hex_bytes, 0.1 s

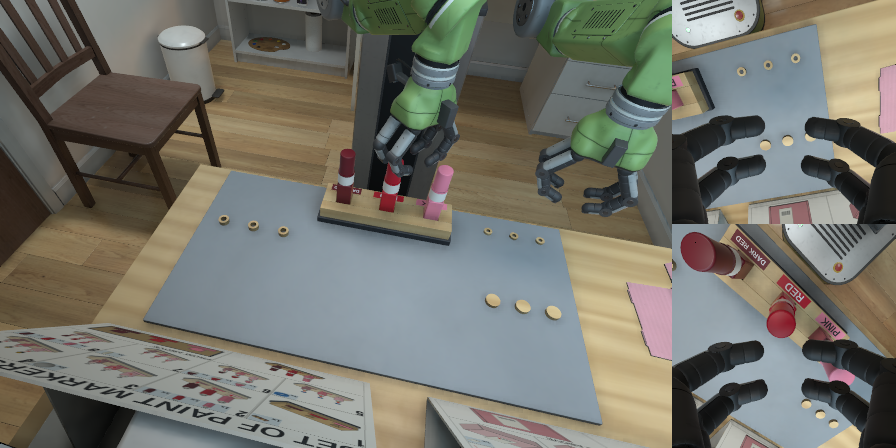R 141 411 492, -1 100 -1, 85 1 52, 29, tips 19 -23 131, 18 22 131, -18 22 131, -18 -22 131. L 379 410 419, 0 100 0, 89 0 -45, 30, tips 18 23 131, 18 -23 131, -18 -23 131, -18 23 131. Base. Camera 1326, 3 76 65, 100 -4 0

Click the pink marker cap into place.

8D96E57F2800800800C3F8008008008008008008008008008008008007FB7FC800800800800C33800800800800800800800800800800800800800800800
